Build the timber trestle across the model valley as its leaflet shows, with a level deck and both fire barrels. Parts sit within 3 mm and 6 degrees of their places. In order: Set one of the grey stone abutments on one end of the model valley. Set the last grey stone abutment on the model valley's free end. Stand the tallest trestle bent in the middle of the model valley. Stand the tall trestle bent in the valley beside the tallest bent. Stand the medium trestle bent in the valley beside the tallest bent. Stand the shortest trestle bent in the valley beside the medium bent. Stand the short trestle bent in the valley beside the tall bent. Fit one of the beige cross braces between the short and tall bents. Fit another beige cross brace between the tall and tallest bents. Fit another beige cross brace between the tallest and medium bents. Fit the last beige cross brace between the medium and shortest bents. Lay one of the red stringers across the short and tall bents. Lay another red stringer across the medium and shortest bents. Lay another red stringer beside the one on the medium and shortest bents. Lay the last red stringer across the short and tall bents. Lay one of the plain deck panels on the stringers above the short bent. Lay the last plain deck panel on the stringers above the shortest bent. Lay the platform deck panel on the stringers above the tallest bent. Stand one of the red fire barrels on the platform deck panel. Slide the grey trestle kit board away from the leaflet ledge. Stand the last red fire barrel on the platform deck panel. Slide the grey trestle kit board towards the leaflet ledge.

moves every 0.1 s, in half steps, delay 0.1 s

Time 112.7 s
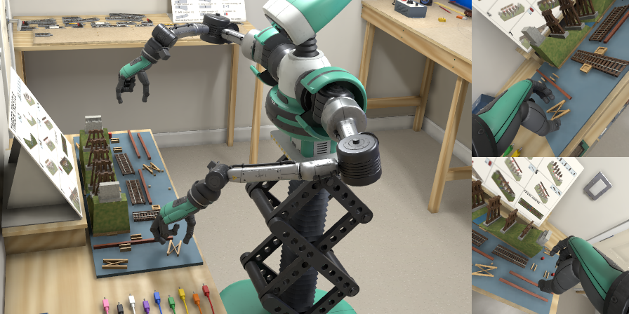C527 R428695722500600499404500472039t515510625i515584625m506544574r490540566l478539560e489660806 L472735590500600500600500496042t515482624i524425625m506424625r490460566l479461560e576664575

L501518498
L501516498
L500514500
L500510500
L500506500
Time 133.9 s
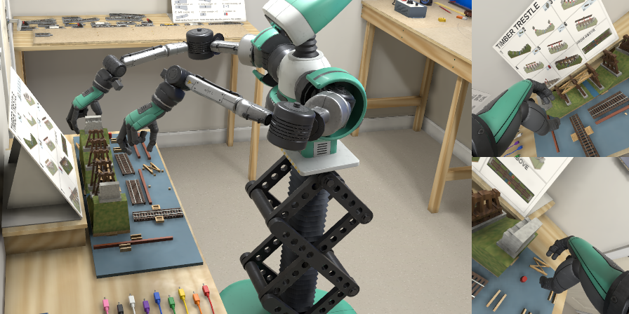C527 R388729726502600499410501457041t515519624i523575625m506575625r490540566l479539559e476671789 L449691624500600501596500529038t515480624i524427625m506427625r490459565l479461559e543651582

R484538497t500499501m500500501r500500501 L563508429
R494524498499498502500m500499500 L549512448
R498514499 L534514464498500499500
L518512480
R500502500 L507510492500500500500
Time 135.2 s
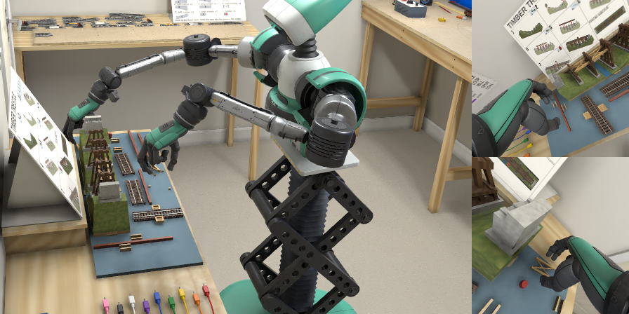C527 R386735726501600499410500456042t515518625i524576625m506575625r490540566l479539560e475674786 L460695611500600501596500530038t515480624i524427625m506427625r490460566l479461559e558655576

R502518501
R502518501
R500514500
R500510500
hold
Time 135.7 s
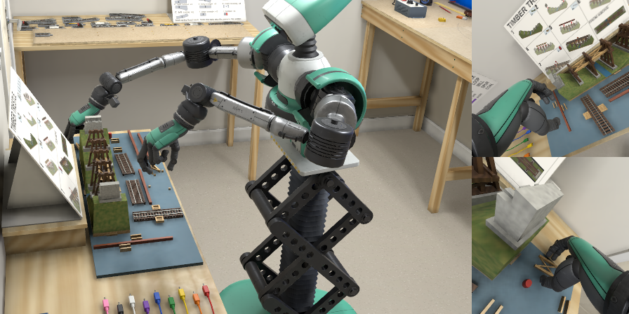C527 R386739726501600499410500456042t515518625i524576625m506575625r490540566l479539560e475675786 L460695611500600501596500530038t515480624i524427625m506427625r490460566l479461559e558655576

R500504500t500500499
Rt500506499i500495500m500495500 L500500500
Rt500508499i500490500m500489500
Rt500502500i500501500m501500500
Rt501505499i500499499m500501499r500500498l500500498
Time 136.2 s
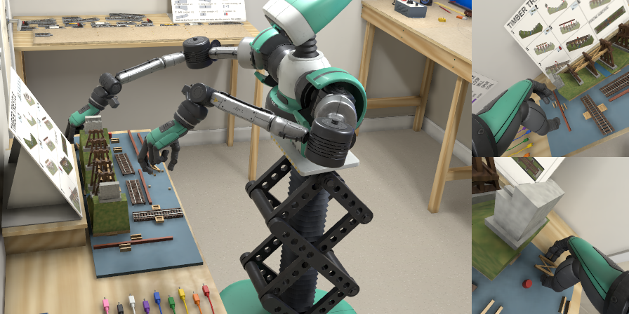C527 R386740726500600499410500456032t515523624i524572626m506568625r490540566l479539560e475675785 L460695611500600501596500530038t515480624i524427625m506427625r490460566l479461559e558655576

Rr500500497
Rt501505500i500496500m500497500l500500497
Rr500500497
Rr500500497l501500498
R500504500t500504500i500498500m500498500r500500497l501501498
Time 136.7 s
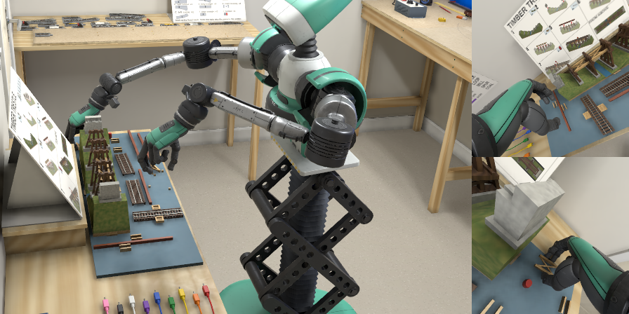C527 R386740726501600499410500456029t515525624i524570625m506569625r490540562l479539556e475675786 L461695611499600501596500530038t515480624i524427625m506427625r490460566l479461559e558655576

R500502500t500505499i500498499r500501498l500501498
R500496500i500498500m500498500r500501498
R499488502t501505499l500501499
R498470501m500497499r500501499
R500452500i499497500
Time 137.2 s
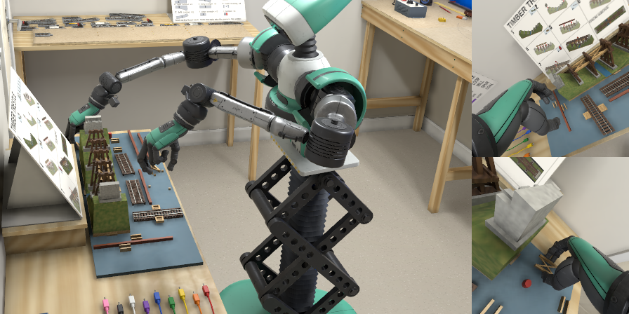C527 R386737726501600499410500456027t515526624i524569625m507568625r490541560l479541554e475675786 L460695611500600501596500530038t515480624i524427625m506427625r490460566l479461559e558655576

R502430499498502499500
R504412495496504499500e500464508
R503394488497506497500
R508384479497506497500
R516384467495506496500
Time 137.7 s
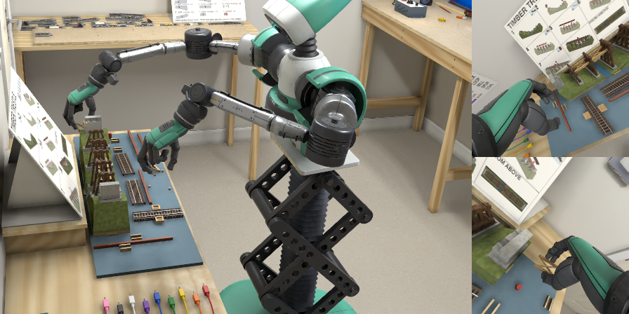C527 R387715724502600496409500459027t515526624i523568626m507568625r490541559l479541554e475666788 L460695611500600501596500530038t515480624i524427625m506427625r490460566l479461559e559655576

R521388452494506498500
R529404431495506496500e487462473
R538422415495506496500e485464466
R544446400495506496500e485472460
R546468393496506499500e483482453
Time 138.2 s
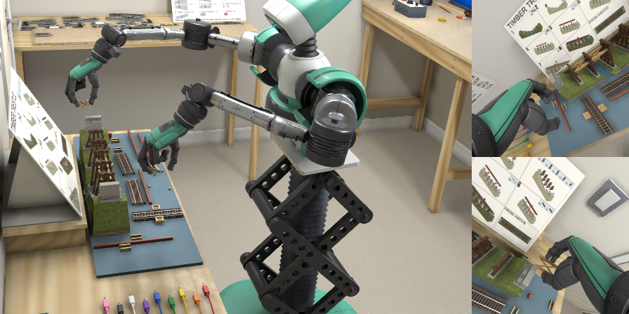C527 R395693706504600492407500464027t515526624i523568626m507568625r490541559l479541554e472658782 L460695611500600501596500530038t515480624i524427625m506427625r490460566l479461559e559655576

R548486387494506498500e484488449
R551500386494506498500
R551508386494506498500
R549516390494506498500t499505499i500497499
R543526404494506498500e489502440
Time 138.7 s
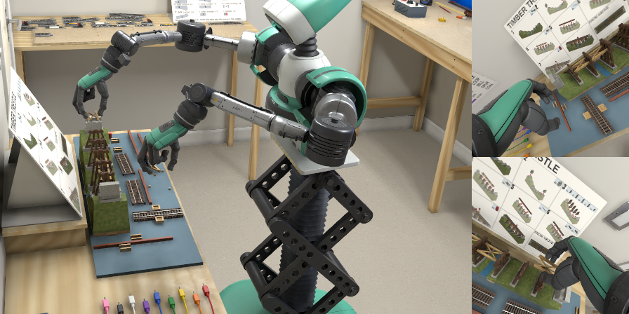C527 R407692677505599487405500469027t515526624i523568626m507568625r490541559l479541554e468657767 L460695611500600501596500530038t515480624i524427625m506427625r490460566l479461559e559654576

R534532422
R521538450496502499500
R512536474
R504530493498502499500
R502516499
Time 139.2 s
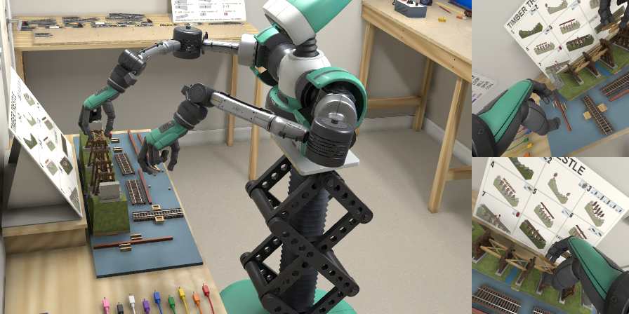C527 R412701666505599484404501472027t514526624i524568625m507568625r490541559l479541554e467660759 L460695611500600501596500530038t515480624i524427625m506427625r490460566l479461559e559654576

R502508501
hold
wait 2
Rt501505499
hold
hold
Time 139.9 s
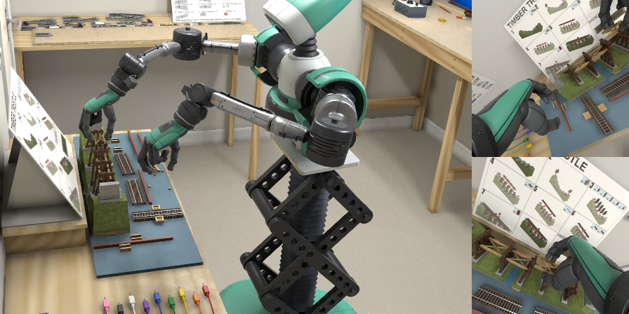C527 R413702666505599484404501472027t514526624i524568625m507568625r490541559l479541554e467660760 L460695611500600501596500530038t515480624i524427625m506427625r490460566l479461559e559654576

R500502500501500498500
R498506499499502496500
R498510499
R500512500
R499510502
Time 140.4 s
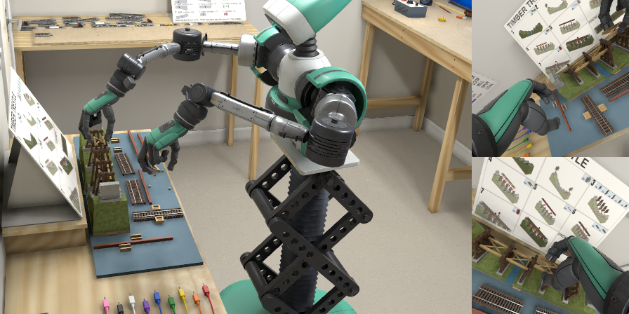C527 R412703665507598484404502473027t515526624i524568625m507568625r490541559l479541554e467661759 L460695611500600501596500530038t515480624i524427625m506427625r490460566l479461559e559654576

R499508504
R498506506502500501500
R501506502508500502500
R502506501513500504500
R501506496519500506500
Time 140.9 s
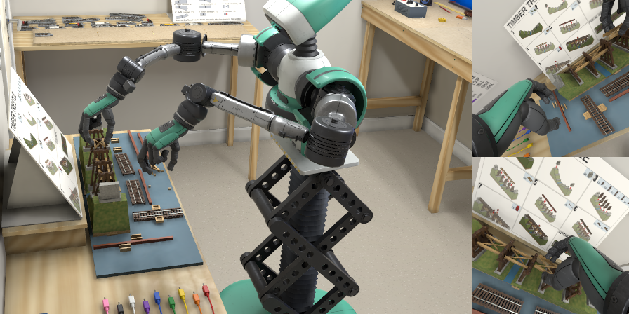C527 R412706666506599487404502473027t515526624i524568625m507568625r490541559l479541554e467661758 L460695611500600501596500530038t515480624i524427625m506427625r490460566l479461559e559654576

R502510494519500506500
R502510494513500504500
R501512496508500502500
R500512500504500501500
R502512501
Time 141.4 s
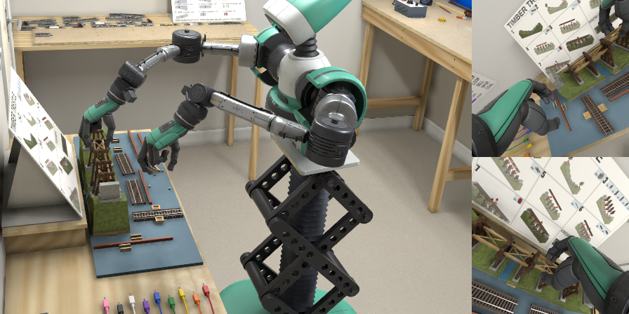C527 R412708666503600499404502473027t515526624i524568625m507568625r490541559l479541554e467661753 L460695611500600501596500530038t515480624i524427625m506427625r490460566l479461559e559654576

R502512501
R502512499
R500512500
R500510500t502505499
R500508500e500496500
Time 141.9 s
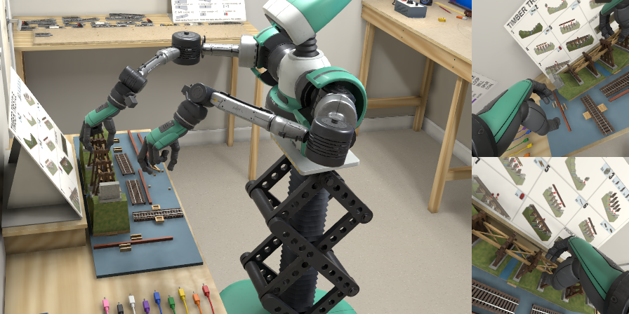C527 R412712666503600499404502473027t515526624i524568625m507568625r490541559l479541554e467662753 L460695611500600501596500530038t515480624i524427625m506427625r490460566l479461559e559654576

R500506500
R500504500
R500504500
hold
hold
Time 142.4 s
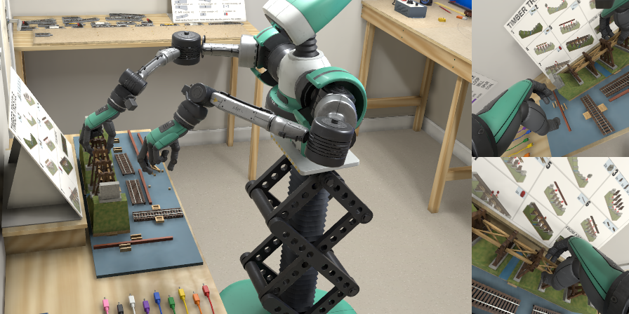C527 R412713666503600499404502473027t516526624i524568625m507568625r490541559l479541554e467662753 L460695611500600501596500530038t515480624i524427625m506427625r490460566l479461559e559654576

hold
Rt500502500i500499500m500499500
Rt500501500i500500501m500499500
R500494500t500499500i500501500m500501500
R500482500t500498500i500502500m500502500
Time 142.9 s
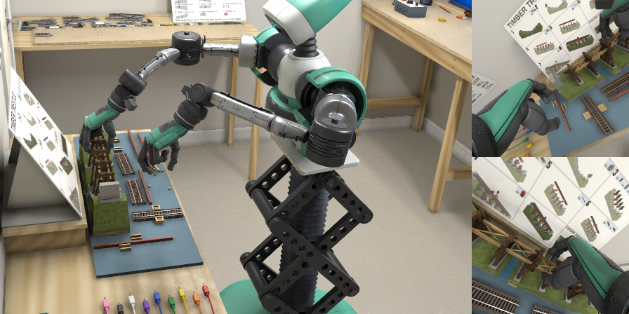C527 R412713666503600499404502473028t516525624i524569626m507568625r490541559l479541554e467662753 L460695611500600501596500530038t515480624i524427625m506427625r490460566l479461559e559655576

R500464500t500498500i500503500m500503500
R503450503t500497500i500503500m500503500
R519440514500496500500t500496500i500503500m500503500r500500502l500500502
R538440528500490500500t500498500i500501500r500499504l500498503
R566474553500486500500t500498500i500501500r500499505e508484584
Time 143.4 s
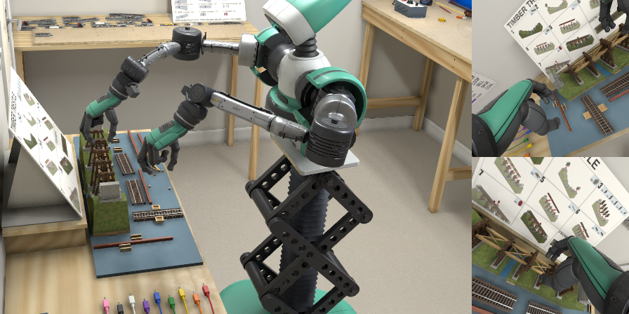C527 R416701668502600499405502470036t515521624i524573626m507572625r491541561l479540556e467657757 L460695611500600501596500530038t515480624i524427625m506427625r490460566l479461559e559654576

R590514575500482500500r500499504l500498503
R602546585502480501500l500500502
R601562582502480499500
R591580573501480498500r499500501l501500501
R581592564501478498500e536532582
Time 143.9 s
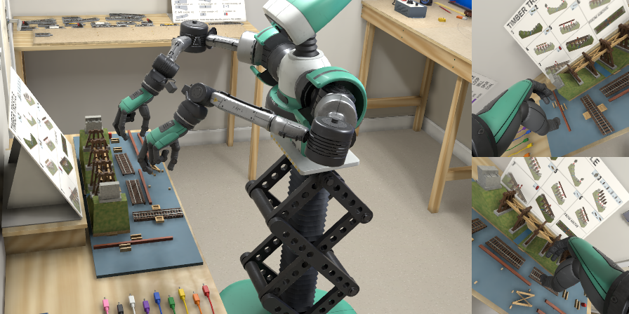C527 R438711687501600499411500455037t515520624i524573626m507573625r490540565l478539559e473661784 L460695611500600501596500530038t515480624i524427625m506427625r490460566l479461559e559654576

R561598547500480500500e532532562
R539592530500484500500e521532533
R521576515501488498500
R508558507501492498500
R503536503
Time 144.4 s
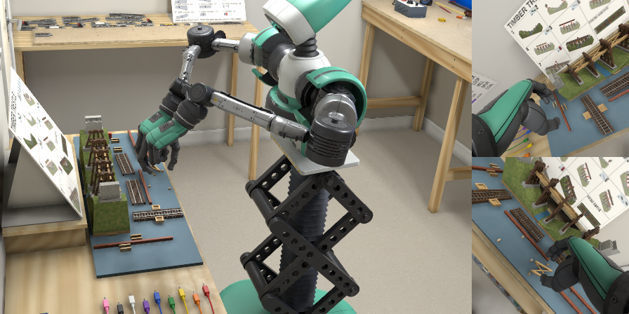C527 R448732694501600500417500444037t515520624i524573626m507573625r490540566l479539559e478669792 L460695611500600501596500530038t515480624i524427625m506427625r490460566l479461559e559654576

R502520501
R500508500
hold
hold
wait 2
R499506498
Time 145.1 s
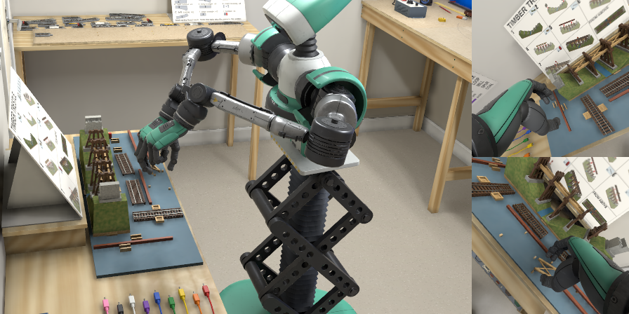C527 R448735694501600500417500444037t515520624i524573626m507573625r490540566l479539559e478670792 L460695611500600501596500530038t515480624i524427625m506427625r490460566l479461559e559654576

R499512498
R496518499499500502500
R496518499
R498518499
R500514500
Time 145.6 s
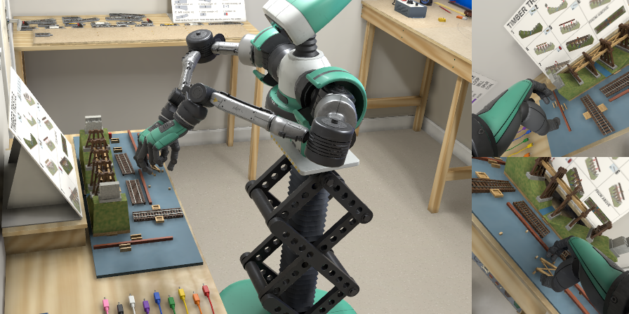C527 R447739694500600499417500444037t515520624i524573626m507573625r490540566l479539559e478672791 L460695611500600501596500530038t515480624i524427625m506427625r490460566l479461559e559654576

R500510500
R500506500m500501500
hold
Rt500502500i500496499m500498500
Rt500504500i500494500m500496500
hold
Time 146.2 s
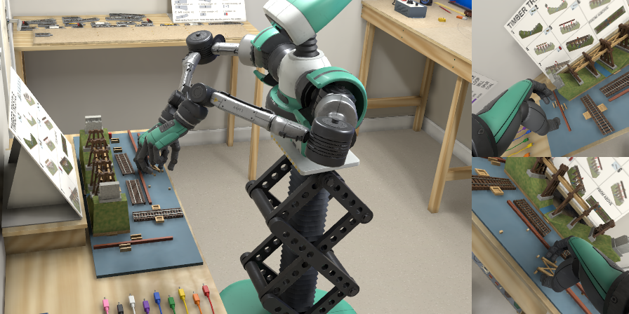C527 R447740694500600499417500444036t515520624i524571625m507572625r490540566l479539559e478672791 L461695611499600501596500530038t515480624i524427625m506427625r490460566l479461559e559654576

Rt500505500i500496500m500496500
Ri500496500m500496500
Rt500505500m500496500
Rt500506500
Rt500506500
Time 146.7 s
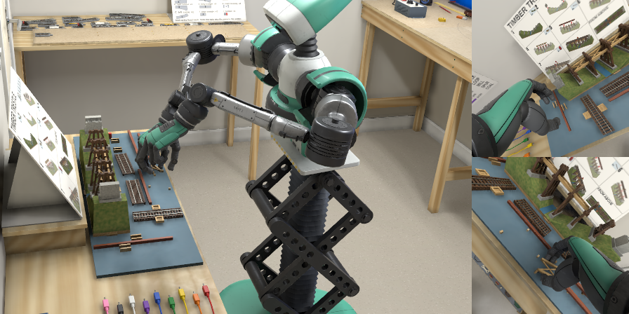C527 R447739694500600499417500444029t515522625i524565626m507566625r490540566l479539559e478672791 L461695611499600501596500530038t515480624i524427625m506427625r490460566l479461559e559655576

Rt500505499i500498499
Rt501508498i500497499m500498499r500500497l500501498
Rl500500497
Rt501509499i499496500m500497500
Rr500500497l501500498
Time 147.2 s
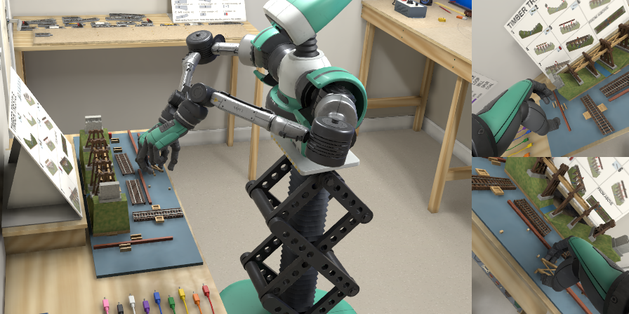C527 R447740694500600499417500444027t515522624i524564625m507565625r490540563l479539557e478672791 L461695611499600501596500530038t515480624i524427625m506427625r490460566l479461559e559655576

Rl501501498
Ri500497499r500501497
Rl500501498
R500502500
R500496500
R498482499
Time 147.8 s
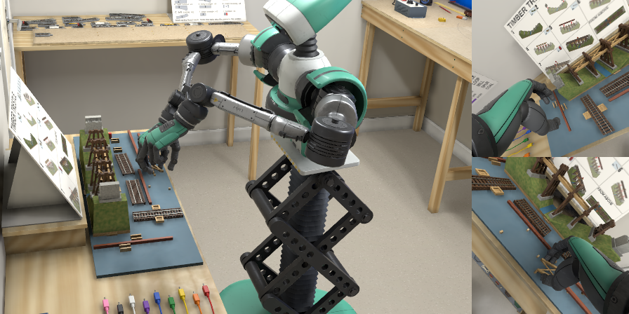C527 R447739694500600499417500444026t515523625i524564626m507565626r490541560l479540554e478672791 L461695611500600501596500530038t515480624i524427625m506427625r490460566l479461559e559655576

R498466499
R498448501500502500500e499474504
R496434501499506498500t500507498m499497498r500501499e499468504
R483418495497510497500e496466499
R468408488495514496500e493466489
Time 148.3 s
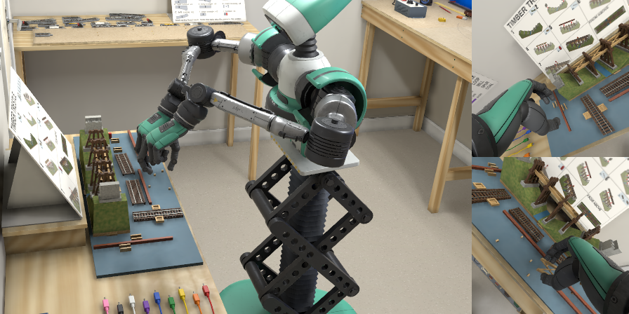C527 R446726693501600498415500447026t515523624i524564626m506565625r490541559l479540554e478666792 L460694611499600501596500530038t515480624i524427625m506427625r490460566l479461559e559655576

R449408483493516496500
R436414477493516496500
R424424473493516496500
R419432472492516498500
R412438472492516498500e478478448
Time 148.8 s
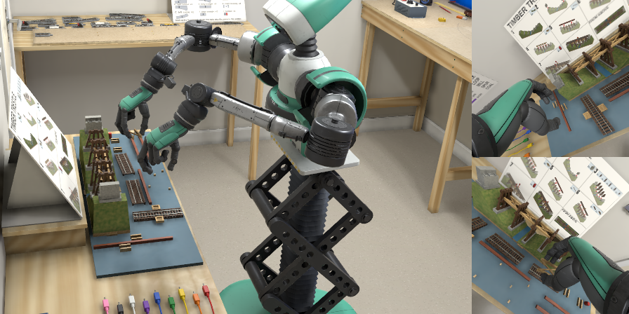C527 R429705687504600491409500459026t515523624i524564626m506565625r490541559l479540554e474660785 L460695611500600501596500530038t515480624i524427625m506427625r490460566l479461559e559654576

R409446471492516498500e478478441
R412458472492514498500e481484444
R423478473494512498500
R441500480496510501500
R464520487496508501500
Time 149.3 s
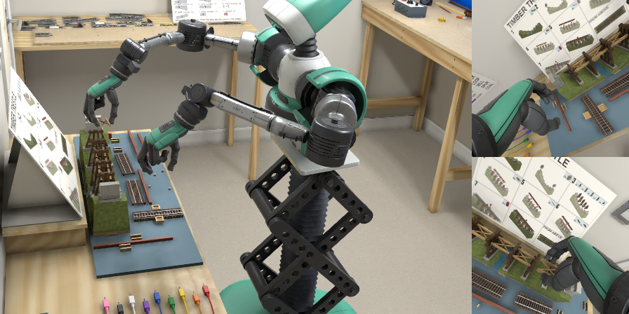C527 R409697680506599486405501469026t515523624i524564626m506565625r490541559l479540553e469657771 L460695611500600501596500530038t515480624i524427625m506427625r490460566l479461559e559655576

R485528495498506501500
R496522501
R499512502
R501504502499500502500
hold
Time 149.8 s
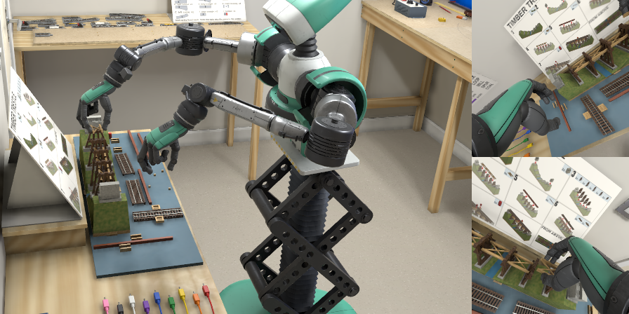C527 R407701680505599484404500472026t515523624i524564626m506565625r490541559l479540554e469659770 L460695611500600501596500530038t515480624i524427625m506427625r490460566l479461559e559654576

R500500500
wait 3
R502502501501502498500
R501506498499506498500
R501510498497508497500
R500512500
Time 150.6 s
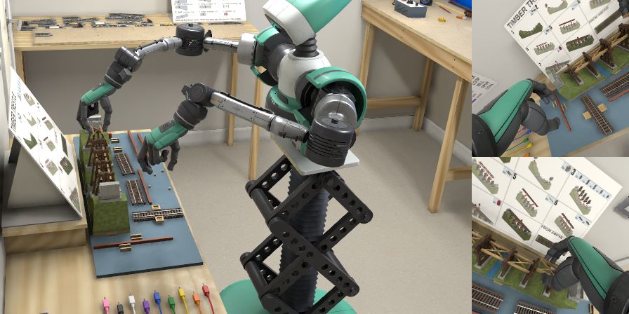C527 R407702679506598483403501475026t515523624i524564626m506565625r490541559l479540554e469660770 L460695611500600501596500530038t515480624i524427625m506427625r490460566l479461559e559654576

R499512502
R499510504
R499506504502500501500
R499504502506500502500
R500506500512500503500
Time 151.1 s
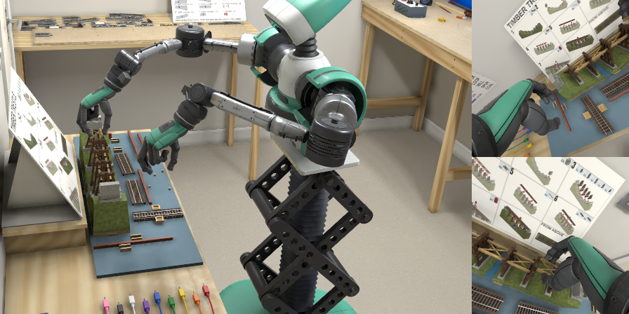C527 R407705680505599484403502476026t515523624i524564626m506565625r490541559l479540554e469661770 L460695611500600501596500530038t515480624i524427625m506427625r490460566l479461559e559655576

R502508499517500505500
R504510495519500506500t500507499i499495499
R502510494515500505500
R501512496510500503500
R501512498506500502500
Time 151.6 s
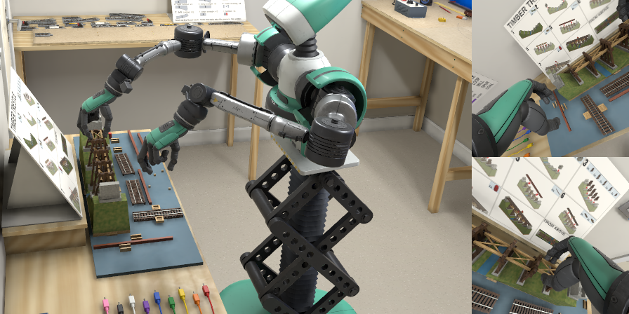C527 R407708680502600497403501476026t514523624i524563626m506565625r490541559l479540554e468660765 L460695611500600501596500530038t515480624i524427625m506427625r490460566l479461559e559654576

R502512499e499496496
R502512499
R500510500
R500510500
R500512500
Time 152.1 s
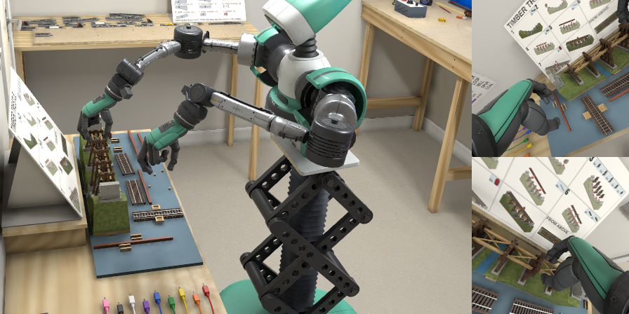C527 R407711679502600498403501476026t514523624i524563626m506565625r490541559l479540554e468660764 L460695611500600501596500530038t515480624i524427625m506427625r490460566l479461559e559655576

R500512500
R500508500
R500506500
R502504501
hold
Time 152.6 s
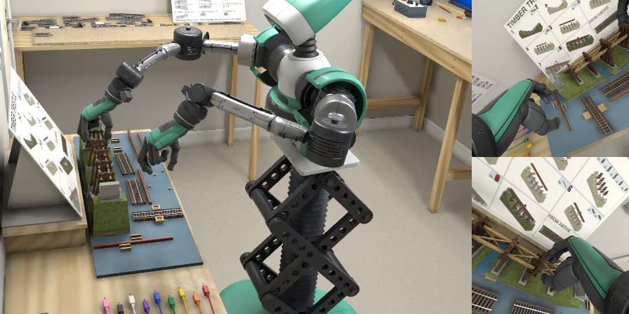C527 R407713679502600498403501476026t514523624i524563626m506565625r490541559l479540553e468661764 L460695611500600501596500530038t515480624i524427625m506427625r490460566l479461559e559655576

hold
R500500500
hold
hold
Rt501506499i499497499m500498500
Rt500502500i500499500m500499500
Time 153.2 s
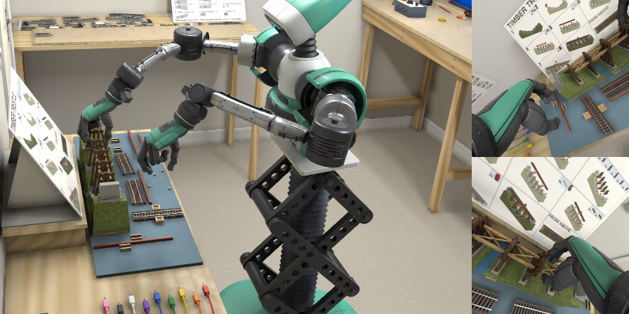C527 R407713679502600498403501476026t514523624i524563626m506565625r490541559l479540554e468661764 L460695611500600501596500530038t515480624i524427625m506427625r490460566l479461559e559655576

R501492502t500499500i500501500m500501500
R501484502t500499500i500501500m500501500
R500468500t500498500i500502500m500502500
R502454501t500498500i500503500m500503500
R513438506t500495500i500507500m500507500r500500501l500500501
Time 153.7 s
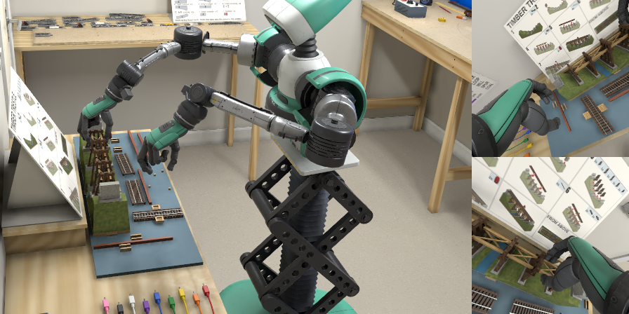C527 R407709680502600498403501476030t514521625i524565626m506567625r490541559l479540554e468659764 L460695611500600501596500530038t515480624i524427625m506427625r490460566l479461559e559655576

R526428516t501497500i500508500r500499503l500499502e509466528
R541426544t501500500r500498503l501498503
R549434573500498500500m500502500r500498503l501498503
R546458599r500499503l501499503
R533480612502498501500t500501500
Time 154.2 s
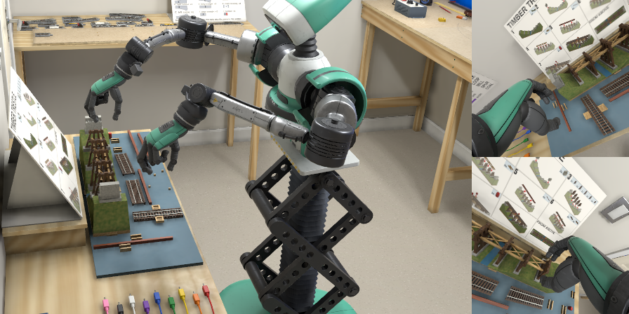C527 R416692690501600498403500475040t515519625i524574626m506573625r490539563l479538557e472653780 L460695611500600501596500530038t515480624i524427625m506427625r490460566l479461559e559655576

R523498607502498499500r500500502
R516508592502498499500l500501501e544504578
R513514569r500501501e535504556
R509514547r500501501l500501501
R505518526l500500501
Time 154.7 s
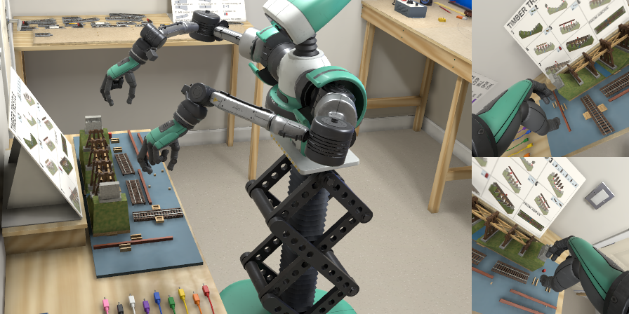C527 R421693712500600499403500474039t515519625i524574626m506574625r490540565l479539559e482655797 L460695611499600501596500530038t515480624i524427625m506427625r490460566l479461559e559655576

R500510513
hold
hold
R500500500
hold
hold
